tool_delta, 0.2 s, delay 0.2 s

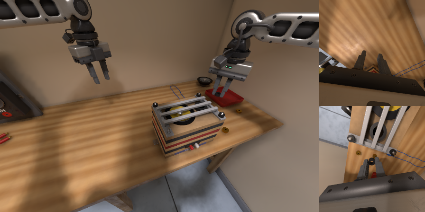R 231 226 351, 0 100 1, -78 -1 62, 19. L -230 189 395, 0 100 0, 56 0 83, 34. Base. Head 0 40. Camera 1304, 0 64 77, 100 0 0

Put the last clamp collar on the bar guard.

R607529472501500456481 L500500500
